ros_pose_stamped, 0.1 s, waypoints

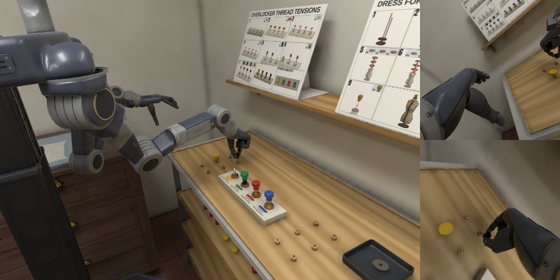R 597 67 63, 1 0 -100, 93 38 1, 3, tips 15 33 124, 16 57 125, 7 45 64, -10 41 57, -21 40 52. L 399 352 201, 50 -1 -87, -87 0 -50, 96, tips 15 12 123, 21 -106 124, 4 -106 125, -13 -107 122, -28 -104 102. Base. Camera 93 -819 589, 36 84 -41, 90 -43 -8
right_pose: {position: {x: 0.5966, y: 0.0666, z: 0.0631}, orientation: {x: 0.558, y: 0.829, z: 0.003, w: 0.002}}
right_gripper: {position: 0.0034}
right_thumb: {thumb_x: 0.0149, thumb_y: 0.0326, thumb_z: 0.1242}
right_index: {index_x: 0.0159, index_y: 0.0573, index_z: 0.1251}
right_middle: {middle_x: 0.0068, middle_y: 0.0447, middle_z: 0.0636}
right_ring: {ring_x: -0.0098, ring_y: 0.0411, ring_z: 0.0572}
right_little: {little_x: -0.0214, little_y: 0.0405, little_z: 0.0520}
left_pose: {position: {x: 0.3990, y: 0.3521, z: 0.2007}, orientation: {x: -0.682, y: 0.684, z: -0.184, w: 0.181}}
left_gripper: {position: 0.0960}
left_thumb: {thumb_x: 0.0150, thumb_y: 0.0120, thumb_z: 0.1231}
left_index: {index_x: 0.0211, index_y: -0.1057, index_z: 0.1242}
left_middle: {middle_x: 0.0040, middle_y: -0.1062, middle_z: 0.1253}
left_ring: {ring_x: -0.0125, ring_y: -0.1069, ring_z: 0.1216}
left_little: {little_x: -0.0282, little_y: -0.1044, little_z: 0.1022}
base: {forward: 0.0000, left: 0.0000, turn_left: 0.000}

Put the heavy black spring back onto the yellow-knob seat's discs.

right_pose: {position: {x: 0.5576, y: 0.0120, z: 0.0935}, orientation: {x: 0.556, y: 0.831, z: 0.002, w: 0.002}}
right_gripper: {position: 0.0000}
right_thumb: {thumb_x: 0.0157, thumb_y: 0.0443, thumb_z: 0.1204}
right_index: {index_x: 0.0177, index_y: 0.0455, index_z: 0.1206}
right_middle: {middle_x: 0.0068, middle_y: 0.0455, middle_z: 0.0629}
right_ring: {ring_x: -0.0097, ring_y: 0.0411, ring_z: 0.0571}
right_little: {little_x: -0.0211, little_y: 0.0411, little_z: 0.0513}
left_pose: {position: {x: 0.3988, y: 0.3510, z: 0.2013}, orientation: {x: -0.683, y: 0.685, z: -0.180, w: 0.179}}
base: {forward: -0.0004, left: 0.0000, turn_left: 0.000}
